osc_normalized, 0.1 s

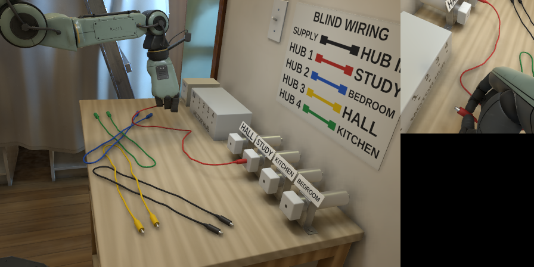R 616 127 908, 25 49 -83, -5 -85 -52, 0, tips 22 45 127, 25 68 130, 8 53 77, -14 51 68. Base. Camera 314 -866 1315, 35 83 -44, 94 -34 11

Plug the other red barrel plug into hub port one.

[0.002, 0.011, -0.003, 0.000, 0.000, 0.000, 0.99, 0.000, 0.000, 0.000, 0.000, 0.000, 0.000, 0.000, 0.000, 0.000, 0.000, 0.000, 0.000, 0.000, 0.000, 0.000]
